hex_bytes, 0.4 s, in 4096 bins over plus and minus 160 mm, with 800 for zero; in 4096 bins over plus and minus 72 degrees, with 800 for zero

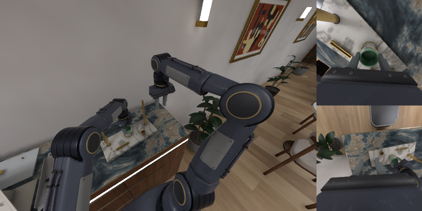R 14 369 441, 0 100 0, -85 0 -52, 34. L -217 605 459, 0 100 0, 22 0 98, 55. Base. Camera 688, 0 65 76, 100 0 0

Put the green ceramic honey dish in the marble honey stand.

800800800800800800AFD80C804903800800800995800800800
